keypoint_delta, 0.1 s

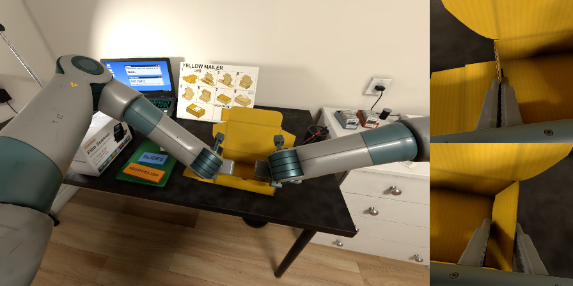R 208 529 438, 16 82 55, 97 -2 -25, 36. L 20 540 500, 16 75 64, 97 0 -24, 2. Base. Head 12 40. Camera 560, 0 64 77, 100 0 0

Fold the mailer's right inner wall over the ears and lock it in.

R506505500505499499497499501 L500518503494504498502504496 E500500
